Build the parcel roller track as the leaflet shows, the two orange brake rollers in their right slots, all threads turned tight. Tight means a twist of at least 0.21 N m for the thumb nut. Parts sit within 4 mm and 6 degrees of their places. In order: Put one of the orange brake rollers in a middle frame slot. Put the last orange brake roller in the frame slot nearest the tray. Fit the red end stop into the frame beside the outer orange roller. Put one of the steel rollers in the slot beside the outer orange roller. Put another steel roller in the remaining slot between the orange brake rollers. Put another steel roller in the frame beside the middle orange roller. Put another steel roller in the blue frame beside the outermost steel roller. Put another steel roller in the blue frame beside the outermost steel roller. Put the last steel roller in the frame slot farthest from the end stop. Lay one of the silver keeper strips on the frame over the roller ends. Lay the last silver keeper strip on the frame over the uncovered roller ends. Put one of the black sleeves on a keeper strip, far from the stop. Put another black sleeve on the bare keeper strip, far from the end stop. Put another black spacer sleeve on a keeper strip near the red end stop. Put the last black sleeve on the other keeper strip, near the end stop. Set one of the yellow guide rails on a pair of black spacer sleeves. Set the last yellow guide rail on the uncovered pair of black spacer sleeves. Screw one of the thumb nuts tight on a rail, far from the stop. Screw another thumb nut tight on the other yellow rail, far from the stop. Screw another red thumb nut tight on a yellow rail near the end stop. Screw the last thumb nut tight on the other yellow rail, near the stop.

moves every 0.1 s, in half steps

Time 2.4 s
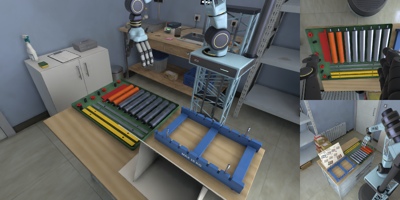C537 R478604491500600500570500429152t500408676i530590678m500590678r470590678e566472533

hold
R500494493t500503500i500497500m500497500r500497500
R503482480500498500500t500507500i500493500m500493500r500493500
R505476459498492499500t500510500i500490500m500490500r500490500
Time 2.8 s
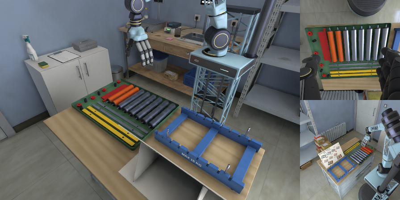C537 R479601488500600500571500430148t500413677i530585679m500585679r470585679e567472533

R510478440498482496500t500510499i500490499m500490499r500490499
R511486418496474495500t500509499i500490499m500490499r500490499
R511496401495466494500t500508500i500490500m500490500r500490500
R514498393495464494500t500507500i500490500m500490500r500490500
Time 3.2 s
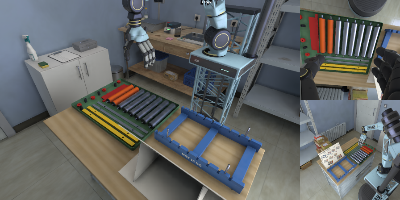C537 R481599473504600498582496444127t500423676i530573678m500573678r470573678e563473530

R512500392496464492500t500507500i500489500m500489500r500489500
R512498402496468492500t500507500i500489500m500489500r500489500
R510496416495474494500t500507499i500489500m500489500r500489500
R509496434495482496500t500508499i500489500m500489500r500489500
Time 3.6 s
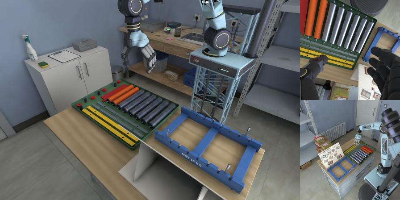C537 R484598450510599497594489467103t500432676i530558678m500558678r470558678e554478523

R507496453497486498500t500509500i500488500m500488500r500488500
R503498472498492499500t500509500i500488500m500488500r500488500
R500498490t500510500i500488500m500488500r500488500
Rt500510500i500488500m500488500r500488500
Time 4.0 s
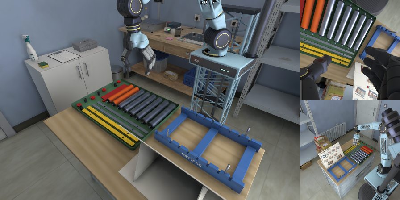C537 R485598444511599497595489471079t500442676i530544678m500544678r470544678e551480521

R502500501t500510500i500488500m500488500r500488500
Rt500510500i500488500m500488500r500488500
Rt500511500i500495500m500495500r500495500
Rt500512500i500496500m500496500r500496500
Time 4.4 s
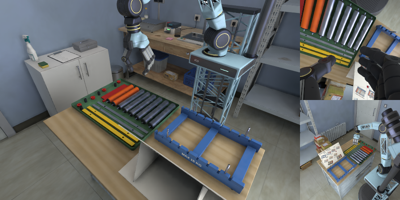C537 R485598444511599496595488471058t500452676i530533678m500533678r470533678e551480521

Rt500512500i500498500m500498500r500498500 B500500497
Rt500512500 B500500487
Rt500505499i500496500m500496500r500496500 B500500472
R498500503t500501500i500499500m500499500r500499500 B500500457
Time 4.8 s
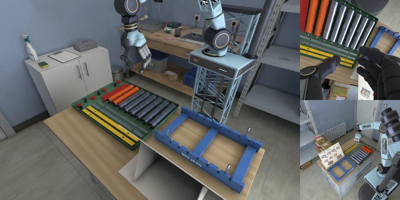C537 R479598452511599496593489466042t500464676i530530678m500530678r470530678e550480524

R498500503t500502500 B500500446
R498500503t500505499i500499499m500499499r500499499 B500500438
Rt500513497i500495499m500495499r500495499 B500500435
R499500502t500502500i500501500m500501500r500501500 B500500436
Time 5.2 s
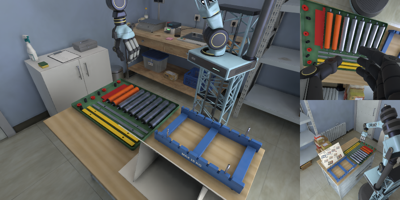C537 R463598480510599494585488449033t500471674i530527677m500527677r470527677e546480537

B500500441
B500500449
B500500461
R501500498 B500500476
